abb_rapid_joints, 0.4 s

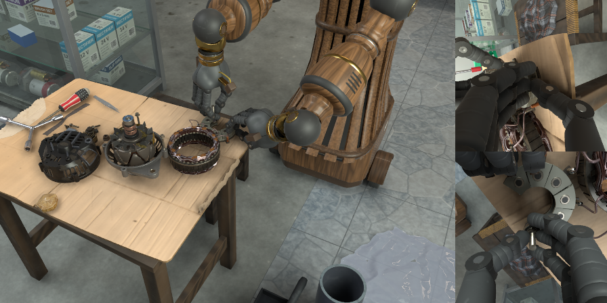R joints 8 -6 93 -6 -100 24, 491 -197 544, 0 0 -100, 91 -41 0, 6, tips 0 -11 145, 23 5 146, 0 13 146, -23 3 146. L joints 36 -14 26 45 -81 -117, 513 -111 526, -29 -79 -54, 20 50 -84, 0, tips 0 7 144, 23 -4 146, 0 -7 147, -23 -8 148. Torso joints 583. Camera 1271 288 1242, -64 -37 -68, -48 88 -2
T_ROB_R: MoveAbsJ [7.8,-6.1,92.6,-6.2,-100.3,24.1], vmax, fine, tool0;
T_ROB_R: g_MoveTo 6.1;
T_ROB_R: Set_thumb [0.0,-10.5,144.5];
T_ROB_R: Set_index [23.0,5.1,145.7];
T_ROB_R: Set_middle [0.0,13.3,146.0];
T_ROB_R: Set_ring [-23.0,3.4,145.7];
T_ROB_L: MoveAbsJ [36.3,-14.0,25.6,45.1,-80.7,-116.7], vmax, fine, tool0;
T_ROB_L: g_MoveTo 0.0;
T_ROB_L: Set_thumb [0.0,7.4,144.1];
T_ROB_L: Set_index [23.0,-3.9,146.2];
T_ROB_L: Set_middle [0.0,-7.2,147.0];
T_ROB_L: Set_ring [-23.0,-7.9,147.5];
Set_torso [582.5];

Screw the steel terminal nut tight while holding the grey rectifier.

T_ROB_R: MoveAbsJ [8.1,-6.1,92.0,-6.2,-100.1,64.8], vmax, fine, tool0;
T_ROB_R: g_MoveTo 0.0;
T_ROB_R: Set_thumb [0.0,-7.2,143.1];
T_ROB_R: Set_index [23.0,5.0,145.7];
T_ROB_R: Set_middle [0.0,10.0,144.8];
T_ROB_R: Set_ring [-23.0,3.4,145.9];
T_ROB_L: MoveAbsJ [36.6,-14.0,24.9,45.1,-80.5,-116.8], vmax, fine, tool0;
T_ROB_L: Set_thumb [0.0,5.4,144.1];
T_ROB_L: Set_index [23.0,-3.7,146.2];
T_ROB_L: Set_middle [0.0,-3.5,146.3];
T_ROB_L: Set_ring [-23.0,-4.1,145.9];
